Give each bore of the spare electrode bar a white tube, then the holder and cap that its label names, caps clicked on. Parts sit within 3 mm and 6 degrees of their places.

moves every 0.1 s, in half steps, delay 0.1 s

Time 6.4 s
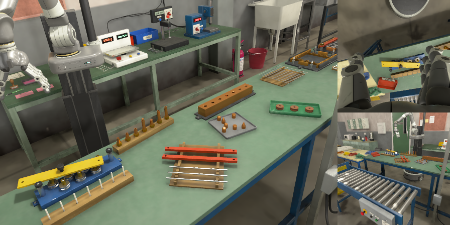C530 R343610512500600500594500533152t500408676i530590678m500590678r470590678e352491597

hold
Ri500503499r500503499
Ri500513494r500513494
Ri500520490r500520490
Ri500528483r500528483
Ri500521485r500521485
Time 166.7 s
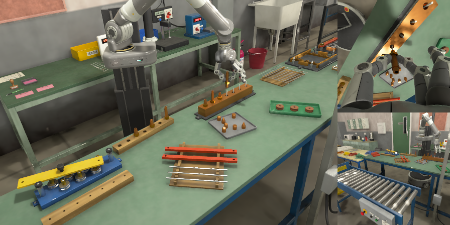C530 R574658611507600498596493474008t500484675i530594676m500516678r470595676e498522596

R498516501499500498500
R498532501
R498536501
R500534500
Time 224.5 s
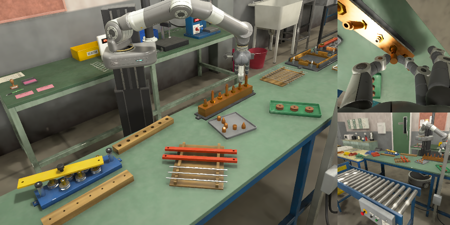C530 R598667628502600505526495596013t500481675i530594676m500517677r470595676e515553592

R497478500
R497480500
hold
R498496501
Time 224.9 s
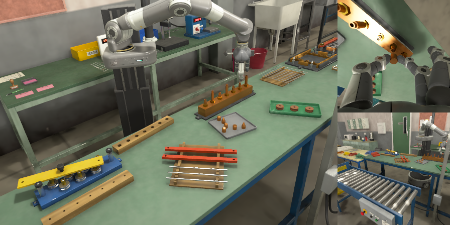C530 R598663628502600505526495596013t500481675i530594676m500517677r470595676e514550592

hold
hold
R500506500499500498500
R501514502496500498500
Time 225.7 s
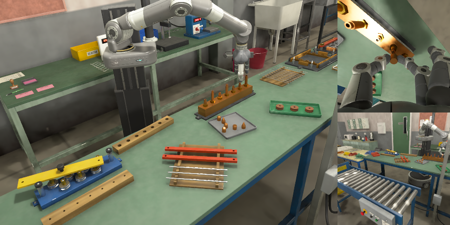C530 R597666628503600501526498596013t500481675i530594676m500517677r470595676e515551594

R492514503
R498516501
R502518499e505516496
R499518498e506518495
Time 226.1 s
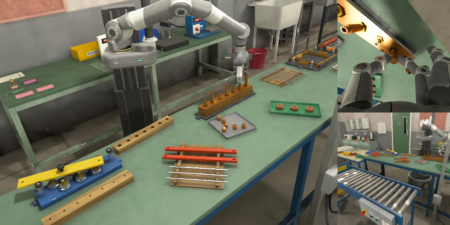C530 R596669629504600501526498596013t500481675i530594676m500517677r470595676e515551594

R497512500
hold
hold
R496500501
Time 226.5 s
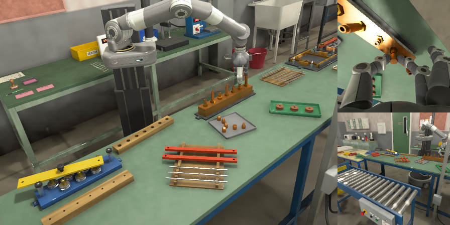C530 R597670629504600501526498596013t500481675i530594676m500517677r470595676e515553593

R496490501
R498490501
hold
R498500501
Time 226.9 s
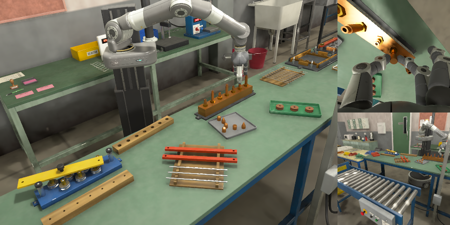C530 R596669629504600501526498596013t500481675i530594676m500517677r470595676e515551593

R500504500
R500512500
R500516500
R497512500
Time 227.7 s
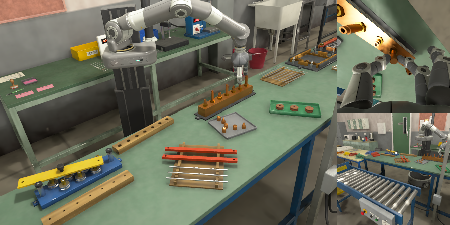C530 R596670629504600501526498596013t500481675i530594676m500517677r470595676e515552593

R500492500
hold
R500498500
R500502500
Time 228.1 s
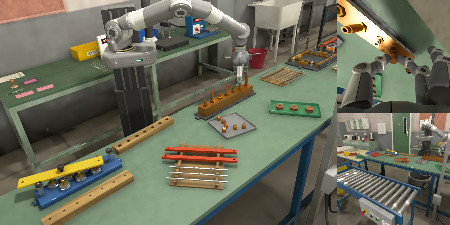C530 R596669629504600501526498596013t500481675i530594676m500517677r470595676e515551593

R500512500
R498516501
R498512501
hold
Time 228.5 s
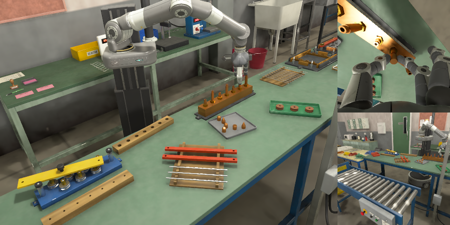C530 R596670629504600501526498596013t500481675i530594676m500517677r470595676e515552593

hold
hold
R500498500500500500500
R500502500
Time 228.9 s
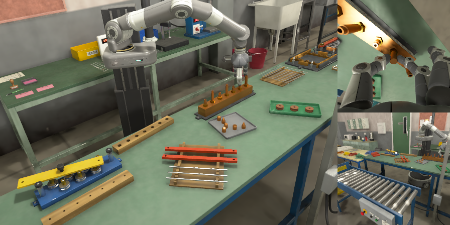C530 R596672629504600501526498596013t500481675i530594676m500517677r470595676e515553593

R500508500
R500514500
R500520500
R500522500
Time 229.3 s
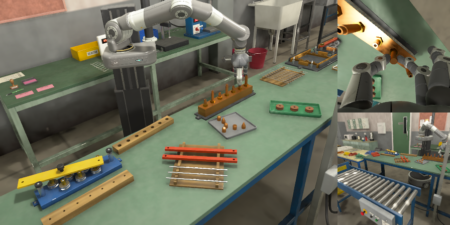C530 R596672629504600501527498596013t500481675i530594676m500517677r470595676e516554593

Rt500525488m500463480
hold
hold
R501512502t500514495m500478491
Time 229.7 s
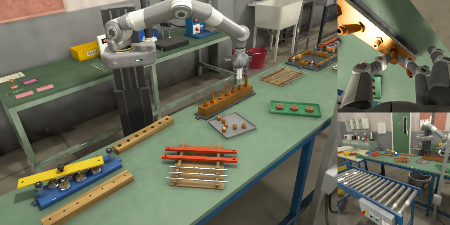C530 R596672629504600501527498596013t500481675i530594676m500517677r470595676e516554593

R501502502t500501500m500497500
R501498502499500506500t500498500m500501500
R501492502499500508500t500498500m500502500
R500478500t500497499m500502499
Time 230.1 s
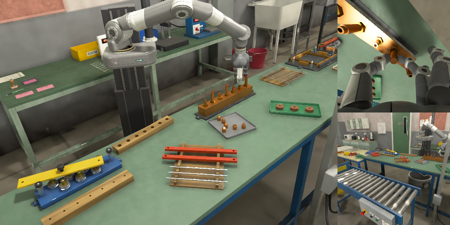C530 R596672629502600501527499596016t500479675i530594676m500519678r470595676e516554594

R499464498t500503499i500530481m500494498r500529481
R498464494t500514495i500525485m500479492r500524485
R498474491t500523491i500511493m500467484r500511493
Rt500523490i500492505m500469483r500492505
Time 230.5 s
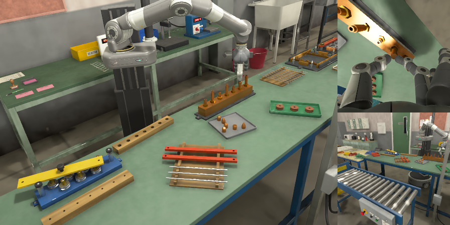C530 R596666628501600500526500596009t500481674i530615665m500513675r470615665e515551595

Rt500497503i500508493m500507506r500508493
Rt500497504i500512491r500512491
Rt500498503m500505505
Rt500501501m500499502
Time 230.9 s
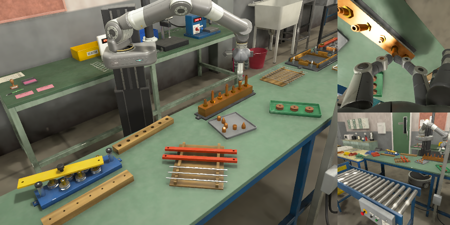C530 R596664628500600500527500596002t500485675i530623658m500510677r470623658e515550594

Rt500504501m500497501
Rt500504500m500496500
R500504500t500504500
R500508500t500507497i500499501m500488495r500499501
R497514500t500512495i500493506m500480491r500493506
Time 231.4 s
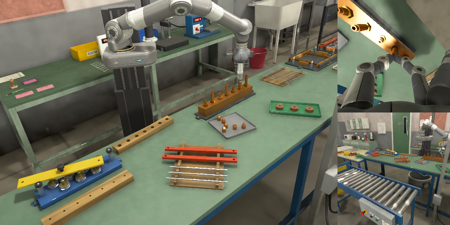C530 R596664628500600500527500596000t500488676i530625657m500509678r470625657e515550595

R497518500t500506498i500492507m500490496r500492507
R500522500t500502499i500492507m500496498r500492507
R499530498t500502499i500493506m500497499r500493505
R498538497t500502499i500497502m500498500r500497502
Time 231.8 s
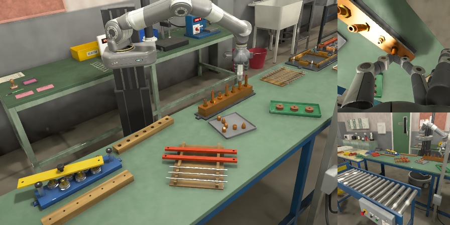C530 R596667628501600501527499596000t500488676i530618663m500506677r470618663e515551595

R499540496t500506498i500500499m500494499
Rt500516493m500481492r500498501
Rt500525487i500502498m500469483r500495503
Rt500527486i500501500m500467481r500492505
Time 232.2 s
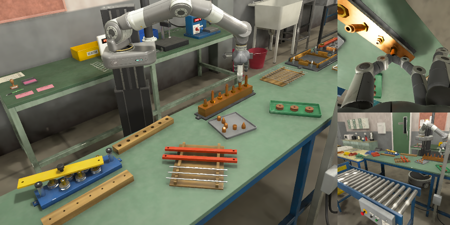C530 R596668629501600501526499596000t500487676i530611668m500504674r470614666e516552595

Ri500499500m500466481r500492505
R498528494r500492505
R498516494i500496502r500492505
R499506496t500503501i500516488m500503504r500520485
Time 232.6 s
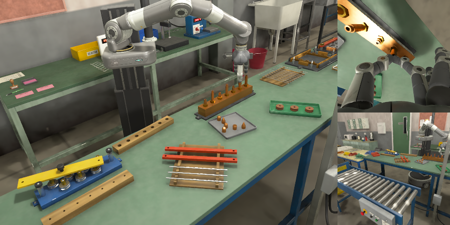C530 R596668629501600501526499596000t500488675i530609669m500504674r470605672e516552595

R499494498
R499486498t500493500i500513490m500514503r500516489
R500480500t500487499i500505496m500519501r500507494
R496474495500502500500
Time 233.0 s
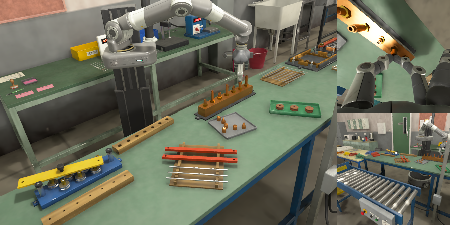C530 R596666628500600500527500596000t500486677i530623659m500509678r470622659e515550595

R492474489500504500500m500509500
R481478471500510500500
R466484448500518500500i500502498
R454492427500524500500
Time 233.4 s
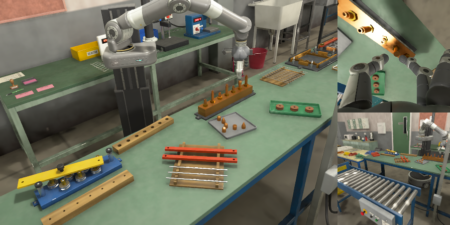C530 R595661627500600500529500596026t500475676i530623658m500524678r470624657e512546593

R448502419500528500500e459474448
R447512418500532503500e459482448
R448518419500532503500
R449520418500532500500
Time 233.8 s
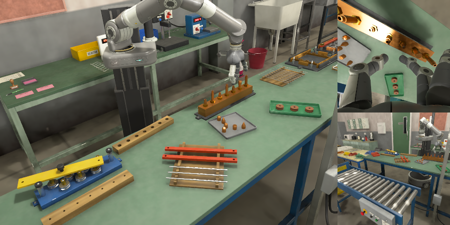C530 R583661608500600500550500587028t500474676i530623659m500524678r470624657e503539582

R448524419500534500500
R447528422500534500500
R449530421500532500500
R450534422501532502500
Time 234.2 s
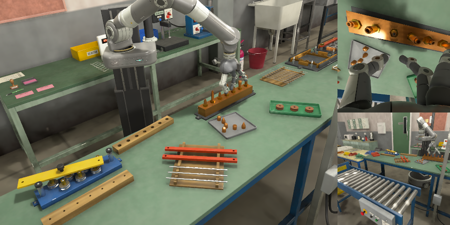C530 R572666590501600500571500571028t500474676i530623659m500525678r470624657e495537573

R451538424501532502500
R452542428500530500500
R458544437498526501500e479518468
R467542452498520501500
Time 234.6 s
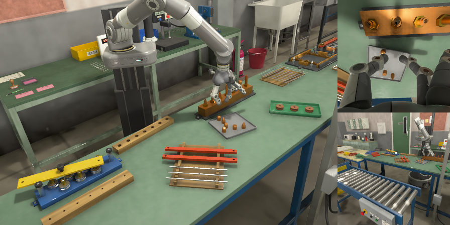C530 R561675573500600501586499551028t500474676i530623659m500525678r470624657e489538566

R481538471500512500500
R493524488
R498510497
hold
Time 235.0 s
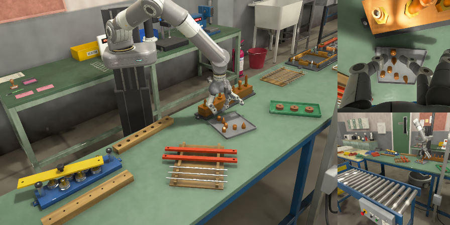C530 R556683566500600501591500542028t500474676i530623659m500525678r470624657e487543561

hold
R500510500499502498500
R500522500
R500532500
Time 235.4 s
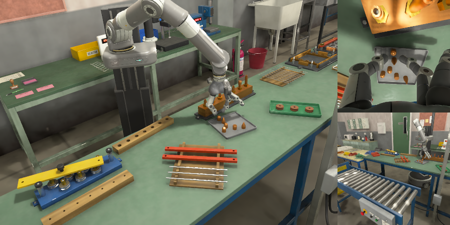C530 R556683566500600500591500542028t500474676i530623659m500525678r470624657e487543561

R500538500t500504500i500502498m500496500
R498534501t500505500m500495500
R499522498t500505500m500495500
R500512500t500505500m500495500
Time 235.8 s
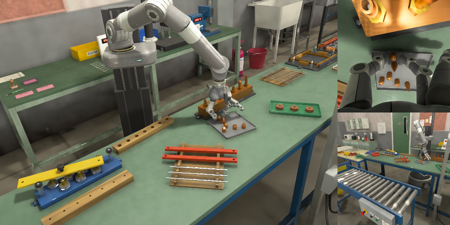C530 R556691566500600500591500541022t500476676i530622659m500522678r470624657e490548561

Rt500505500m500495500
Rt500504499m500493498r500500501
Rt500513494i500499500m500479490r500496504
Rt500522489i500496504m500466482r500493506
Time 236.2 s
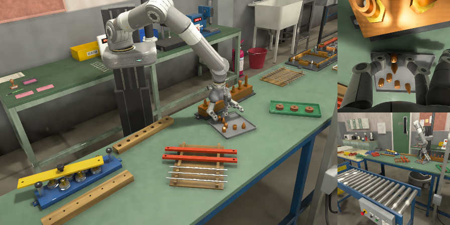C530 R556693566500600500591500541016t500479676i530622660m500519679r470625657e491549561

Rt500523489i500493506m500466482r500493506
R500496500t500516493i500491507m500474488r500492506
R500482500t500510496m500482492r500492506
R498466501t500509496i500493505m500483493r500492506
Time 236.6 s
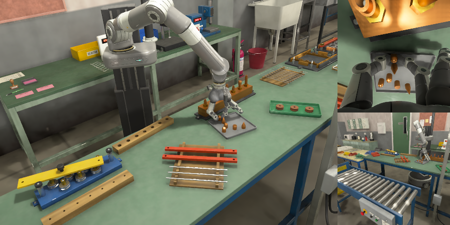C530 R556693566500600500591500541013t500481675i530616665m500518677r470618663e491549561

R490456507500504500500r500492505
R482452516500512500500t500510496r500492505
R473446525500522500500r500492505
R468444531502530499500t500513495m500479491r500492504
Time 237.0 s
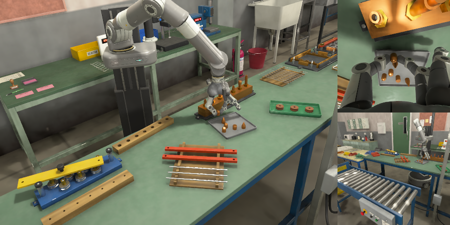C530 R554684568501600500593499537014t500480675i530608671m500518678r470607670e487541563

R465442536502536499500t500516494m500475489
R465444536500536497500t500518492m500472486
R463446537500536497500t500521491m500468484r500496502e466440528
R463450537502534499500t500523489m500465481r500496502
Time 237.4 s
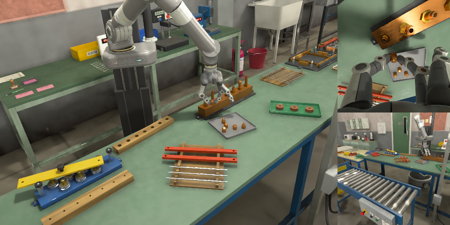C530 R547671575503600499599497512014t500480675i530607671m500517677r470599674e481526569

R467464529502526499500t500524489m500464480
R477480522502518499500
R490492513
R498498504501502502500
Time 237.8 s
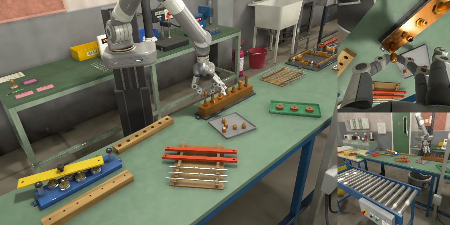C530 R540663582505600499599495491013t500481675i530607671m500517677r470595676e475516575

Rt500518492m500470485r500498501
Rt500513495i500498501m500478490r500496502
Rt500509497m500483493r500496501
R500506500i500500499r500499500
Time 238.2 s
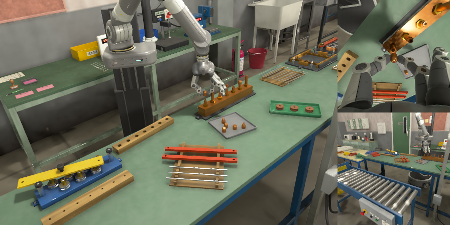C530 R539663582504600499599496490013t500481675i530607671m500518677r470594677e475516575

R500512500i500499500r500501499
R500512500i500497502r500503499
R498512501i500494503
R499512506
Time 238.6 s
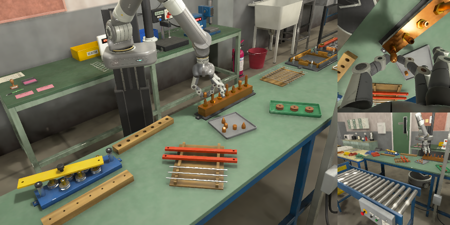C530 R539665582504600500599496490014t500480675i530604673m500518677r470593677e477517575

R500514510i500498501
R502514509i500497501
R500516503
R499518498
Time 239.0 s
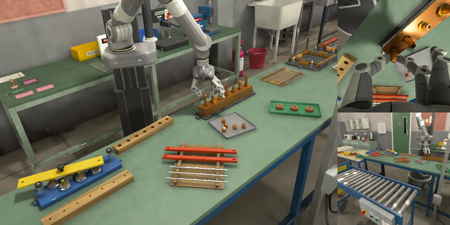C530 R540668584504600499599496490014t500480675i530598675m500518677r470594677e479519575

R499518498i500497501
R500510500
hold
hold
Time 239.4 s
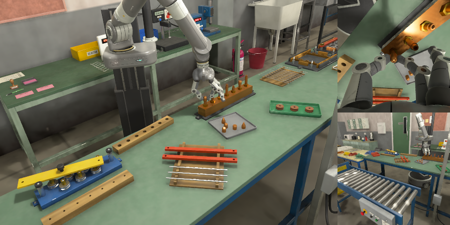C530 R539671584504600500599496490014t500480675i530595676m500517677r470594677e481521574

Rt500508497m500487495
Rt500503499m500496498
R500500500t500499500m500501500
Rt500498500m500502500
Rt500496500m500502500
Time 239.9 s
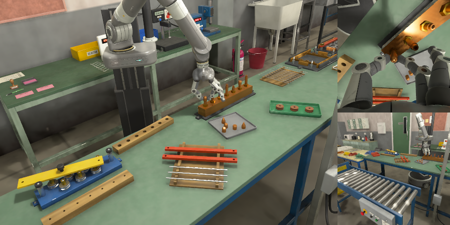C530 R539671584504600499599496490017t500479676i530595676m500520678r470594677e481521574

Rm500502500
Ri500502499r500502499
Ri500515492m500502500r500516492
Rt500499500i500517491r500517491
Rt500499500i500516490r500516490
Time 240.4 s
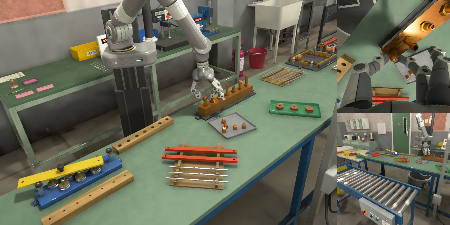C530 R539671584504600499599496490022t500476676i530596676m500522678r470595676e481521574

Ri500515489m500501500r500513491
R500496500501500504500i500513490r500513490
R500490500502500509500r500510492
R500478500i500505496
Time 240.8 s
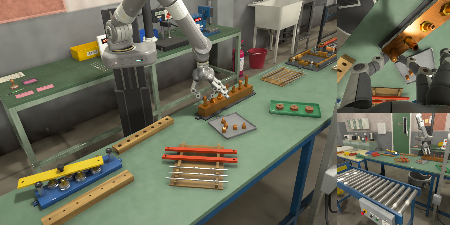C530 R539671584503600500599497490025t500475676i530619661m500523678r470619662e481521574

R500468500t500504500i500503498m500496500r500503497
R500466503m500495500
R501474502t500504500
R500488500t500504500m500495500
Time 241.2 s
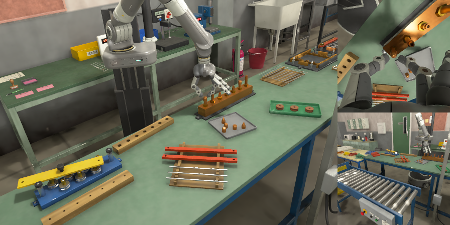C530 R540665584501600500600499490020t500477676i530625657m500521678r470622659e479518575

Rt500504500m500495500
R500502500t500504500m500495500
R500504500t500504500m500495500
Rt500504500m500495500
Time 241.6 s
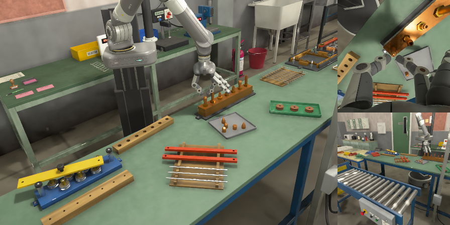C530 R540663584500600500600500490010t500482676i530625657m500515678r470621660e478518575

R500504500t500504500m500495500
R500510500t500504500m500495500
R500516500t500504500m500496500
R500520500t500504500
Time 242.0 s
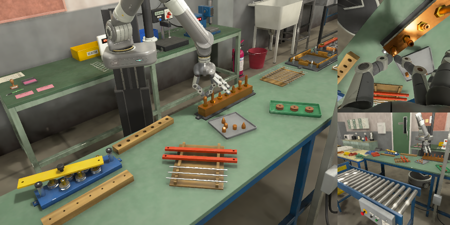C530 R540665584500600500600500490000t500486676i530625657m500509678r470621660e479518575

R498522501t500504500m500499500
R496524501t500504498i500498501m500491496r500502498
R498528501i500497503r500501499
R498528501i500496503r500500499
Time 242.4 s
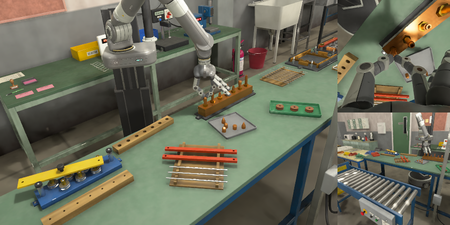C530 R540667584501600500600499490000t500489676i530625657m500510679r470621660e480520575

Ri500495504r500501499
Rt500504499i500497502m500489497r500501499
hold
R497524500t500506499i500504497m500487496r500502499
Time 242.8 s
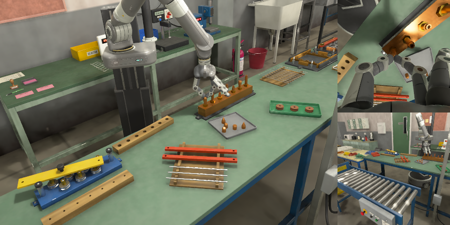C530 R540667584501600500600499490000t500488674i530616664m500509678r470617663e481520575

R497514500t500503500m500491497
R498502501
R498492501i500503497
R498482501r500499500
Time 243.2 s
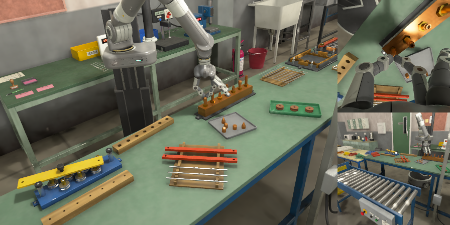C530 R540667584500600500600500490000t500488675i530618663m500509678r470618662e480520575

R498476501t500499500i500503497m500498499r500501499
R500478497t500491500i500509493m500509500r500504496
R509494486t500486501m500516501r500507495
R523510473i500509492m500516501
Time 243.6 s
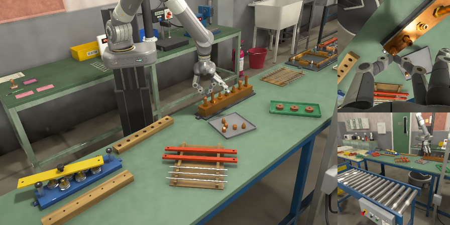C530 R540663584500600500600500490000t500486675i530617664m500509677r470619661e478517576

R537524455i500504496
R548532440t500496500
R553538431i500503498
R554544432i500504496
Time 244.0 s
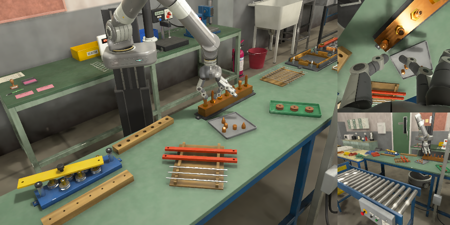C530 R546666577500600500600500490026t500474676i530623659m500524678r470625657e481525570

R551546438i500502498e527568470
R542546446e524564475
R527540463e519546486
R513532480e514530492
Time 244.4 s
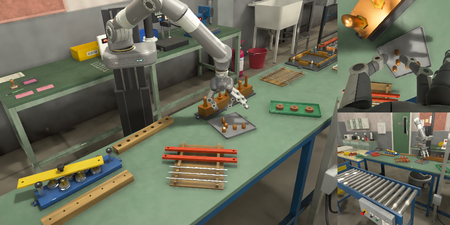C530 R559677561499600501600501490028t500473676i530625657m500525678r470625657e487540564

R506516495e506512498
Re503502500
hold
hold
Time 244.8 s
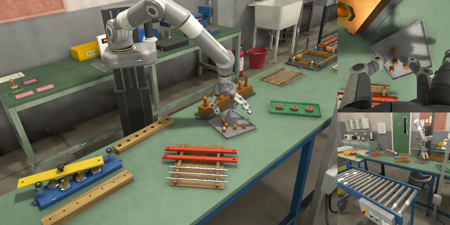C530 R561682558500600500600500490028t500473676i530624657m500525678r470625657e489544563

R498512501
R498524501
R497536500
R499544498t500505500m500495500
